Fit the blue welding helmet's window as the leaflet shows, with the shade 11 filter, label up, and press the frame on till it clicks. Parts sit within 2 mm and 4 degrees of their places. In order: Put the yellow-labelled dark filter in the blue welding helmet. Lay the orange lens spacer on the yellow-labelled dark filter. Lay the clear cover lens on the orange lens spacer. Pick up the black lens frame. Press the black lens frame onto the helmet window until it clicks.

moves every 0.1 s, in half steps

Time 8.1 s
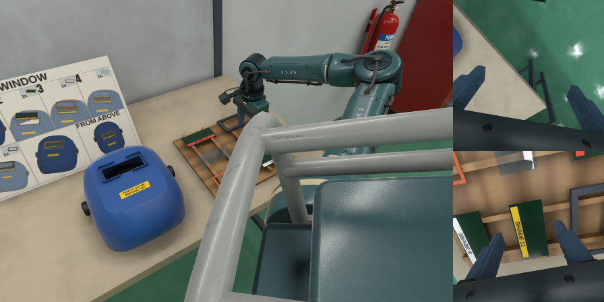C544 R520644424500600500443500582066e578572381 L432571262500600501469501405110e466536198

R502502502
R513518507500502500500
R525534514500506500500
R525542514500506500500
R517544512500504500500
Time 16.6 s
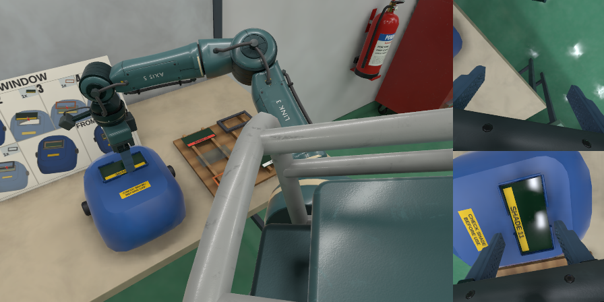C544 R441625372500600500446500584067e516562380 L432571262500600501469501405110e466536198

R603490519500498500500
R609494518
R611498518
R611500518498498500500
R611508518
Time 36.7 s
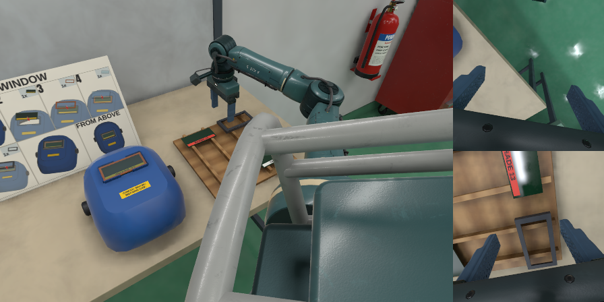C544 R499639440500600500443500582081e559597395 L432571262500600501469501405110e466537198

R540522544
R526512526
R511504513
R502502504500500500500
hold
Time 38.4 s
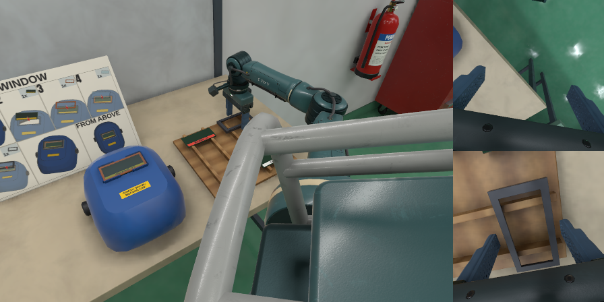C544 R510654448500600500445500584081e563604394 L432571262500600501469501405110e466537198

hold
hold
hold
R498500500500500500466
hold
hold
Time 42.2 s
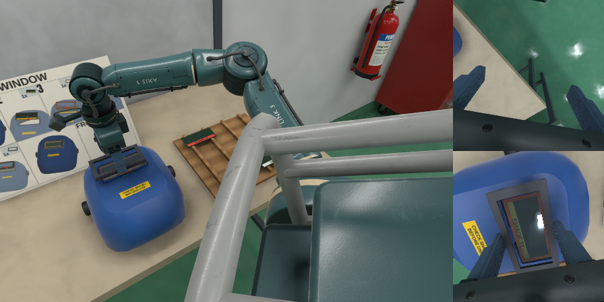C544 R435625370500600500446500584064e510569381 L432571262500600501469501405110e466537198

hold
hold
R508502505
R511506509
R509510507
R504512502
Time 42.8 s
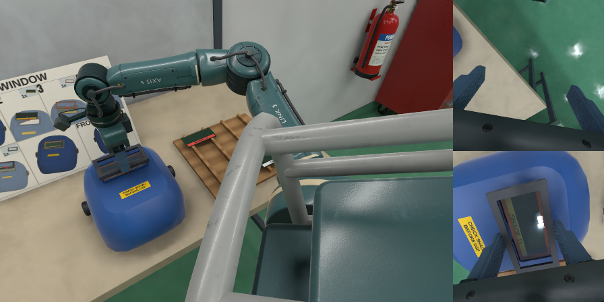C544 R437626371500600500446500584064e511569383 L432571262500600501469501405110e466537198

R500514500
R500514500
R500512500
R500508500
R500506500
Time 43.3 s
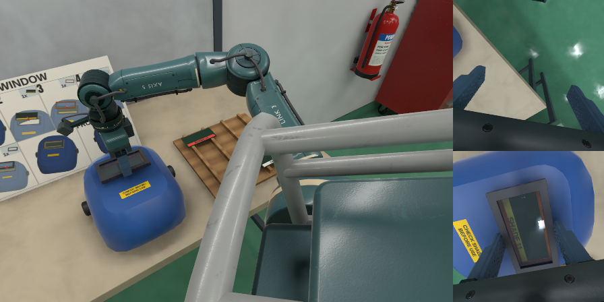C544 R437630371500600500446500584064e511570383 L432571262500600501469501405110e466537198

hold
hold
R500508500
R500514500
R500518500
R500524500
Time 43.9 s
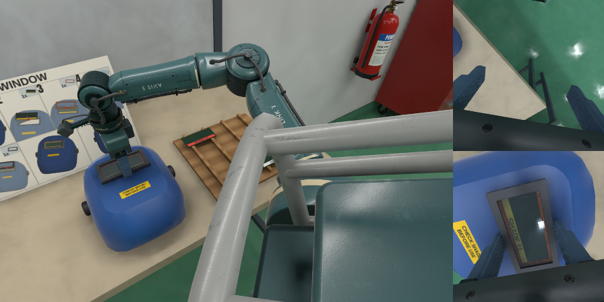C544 R437630371500600501446500584064e511570383 L433571262499600501469501405110e466536198

R500528500
R500530500
hold
hold
R502522500
R502512500
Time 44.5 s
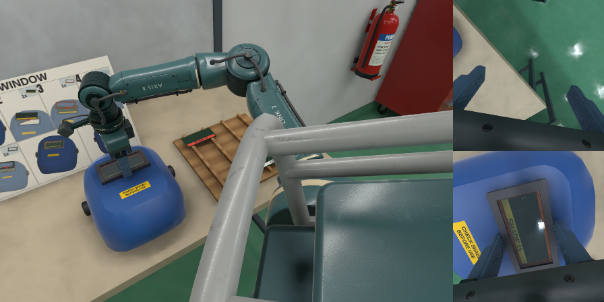C544 R436630371500600500446500584064e511571383 L432571262499600501469501405110e466537198

R502504500
R500498500
R500494500
R500492500
hold
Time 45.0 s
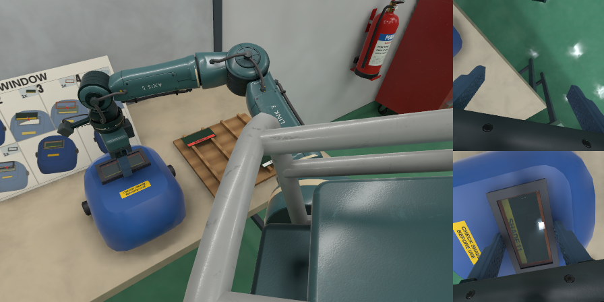C544 R437630371500600500446500584064e511570383 L432571262500600501469501405110e466537198

hold
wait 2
R500500498
R500502498500500500517
R502502500
hold
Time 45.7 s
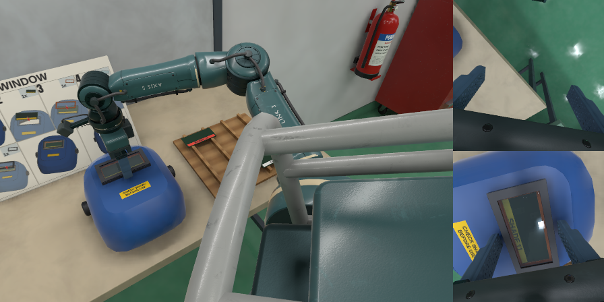C544 R436630371500600500446500584079e511570383 L432571262500600501469501405110e466536198

hold
R500500500
R500486500
R498468500
R492446495e495486490
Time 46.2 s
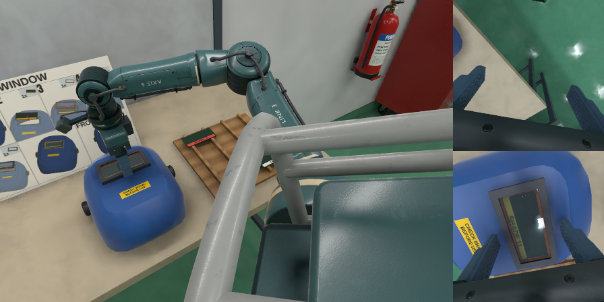C544 R436627371500600500446500584081e511569382 L432571262500600501469501405110e466537198

R485434491e485482483
R477432486e478478476
R473440484
R479458486
R487474491
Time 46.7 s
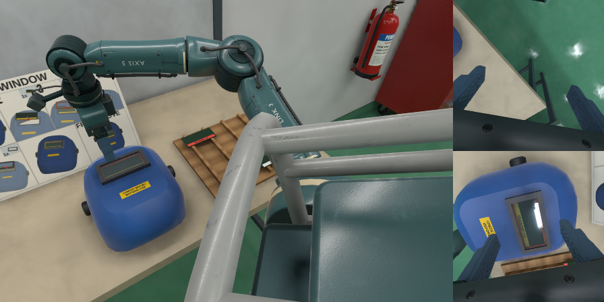C544 R431611367500600500446500584081e506564376 L432571262500600501469501405110e466536198

R494488495
R498496500
hold
R500500500
hold
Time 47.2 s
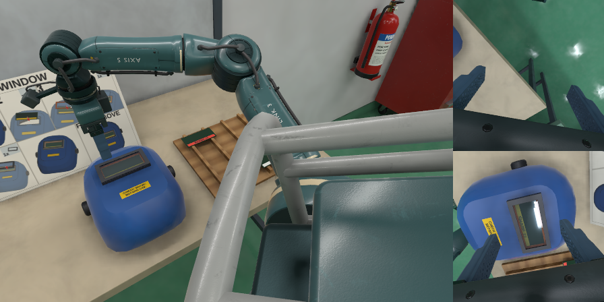C544 R430609367500600500446500584081e505563375 L432571262500600501469501405110e466536198

hold
hold
hold
hold
hold
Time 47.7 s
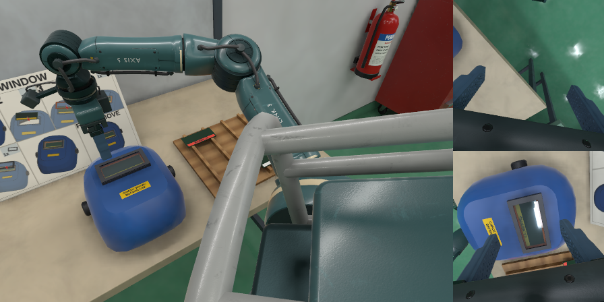C544 R430609367500600500446500584081e505563375 L432571262500600501469501405110e466536198

done
